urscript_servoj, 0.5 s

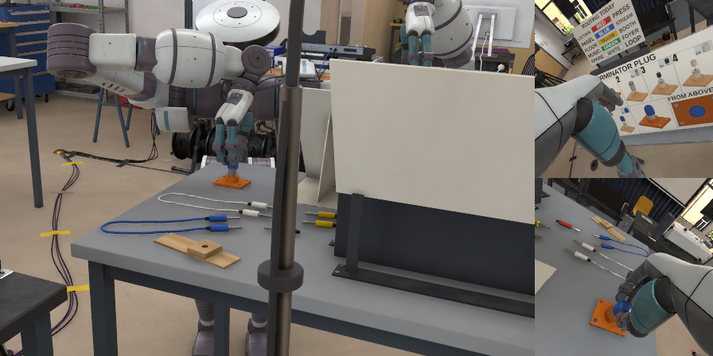R joints 154 25 -88 133 -97 112 -47, 559 11 68, 7 -1 -100, 87 -48 7, 16, tips 20 41 152, 35 78 155, 9 77 154. L joints 146 85 -48 120 98 -108 36, 500 448 288, 1 0 -100, -100 0 -1, 119, tips 22 14 152, 30 -130 154, 6 -130 154. Torso joints 193. Base. Camera 2045 74 515, -95 2 -32, 0 100 3
servoj([2.6833, 0.4280, -1.5406, 2.3247, -1.6895, 1.9621, -0.8270]) # right
rq_move(221) # right
set_thumb([0.020, 0.041, 0.152]) # right
set_index([0.035, 0.078, 0.155]) # right
set_middle([0.009, 0.077, 0.154]) # right
servoj([2.5400, 1.4794, -0.8334, 2.0955, 1.7162, -1.8864, 0.6249]) # left
rq_move(0) # left
set_thumb([0.022, 0.014, 0.152]) # left
set_index([0.030, -0.130, 0.154]) # left
set_middle([0.006, -0.130, 0.154]) # left
set_torso([0.193])
set_base([0.000, 0.000, 0.0000])

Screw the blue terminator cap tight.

servoj([2.7415, 0.3867, -1.6092, 2.2137, -1.5012, 1.9693, -0.6052]) # right
rq_move(248) # right
set_thumb([0.020, 0.039, 0.152]) # right
set_index([0.035, 0.079, 0.155]) # right
servoj([2.5383, 1.4852, -0.8336, 2.0946, 1.7183, -1.8811, 0.6209]) # left
set_base([0.000, 0.000, -0.0001])
